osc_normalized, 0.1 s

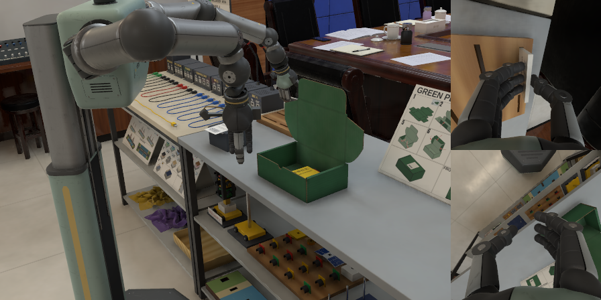R 417 -214 212, 0 18 -98, 0 98 18, 28, tips 0 -24 145, 23 23 146, 0 22 147, -23 22 146. L 618 663 75, 34 22 -91, 76 51 41, 5, tips 0 13 145, 23 -10 147, 0 -10 146, -23 -10 146. Base. Camera 484 -1455 738, -8 92 -38, 100 6 -7

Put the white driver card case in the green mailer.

[-0.002, -0.002, 0.000, 0.000, 0.000, 0.000, 0.56, 0.000, 0.000, 0.000, 0.000, 0.000, 0.000, 0.000, 0.000, 0.000, 0.000, 0.000, 0.000, -0.025, -0.018, 0.089, 0.000, 0.000, 0.000, 1.00, 0.000, 0.000, 0.000, 0.000, 0.000, 0.000, 0.000, 0.000, 0.000, 0.000, 0.000, 0.000, 0.000, 0.000, 0.000]
